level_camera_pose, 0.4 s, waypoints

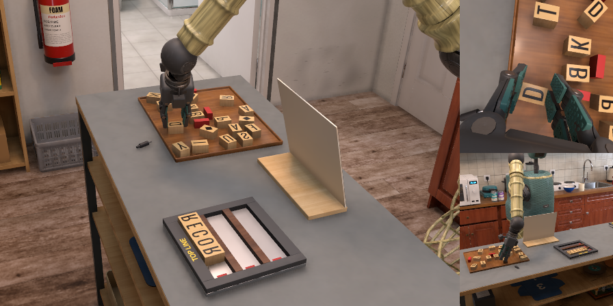R -119 705 1388, -9 91 42, 98 0 20, 41. Base. Camera 752, 2 51 86, 100 -4 0
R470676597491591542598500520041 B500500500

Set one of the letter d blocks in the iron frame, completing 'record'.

R470672597491590542598500521031
